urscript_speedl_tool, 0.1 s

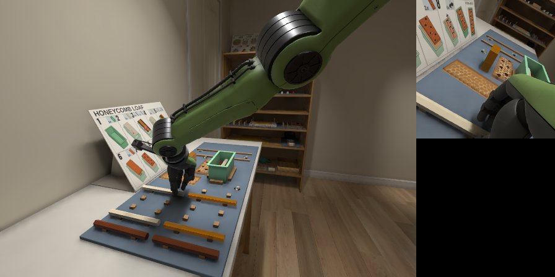R -93 292 539, -11 99 7, 31 -3 95, 19, tips 15 30 125, 24 64 126, 6 64 125, -10 41 66. Base. Camera 330, 0 25 97, 100 1 0

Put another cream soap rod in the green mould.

speedl(in_tool([-0.003, 0.003, 0.029, 0.07, -0.03, 0.00]), a=5)
rq_move(203)
set_thumb([0.000, 0.000, 0.000])
set_index([0.000, 0.000, 0.000])
set_middle([0.000, 0.000, 0.000])
set_ring([0.000, 0.000, 0.000])
set_base([0.000, 0.000, 0.00])
